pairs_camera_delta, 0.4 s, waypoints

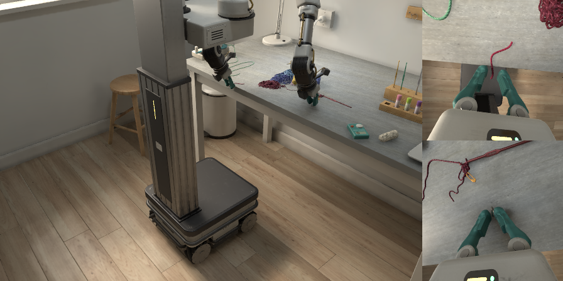R 398 -155 1474, 39 57 72, 63 41 -66, 6. L 84 -251 1670, 42 60 68, 52 46 -72, 18. Camera 1456, -3 -84 -54

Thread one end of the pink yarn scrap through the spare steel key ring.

R: position x=+0 y=+0 z=+0 rotation rx=+0.0 ry=+0.1 rz=-0.1 grip=+2 | L: position x=+0 y=+2 z=+2 rotation rx=-0.1 ry=+0.0 rz=+0.0 grip=-18
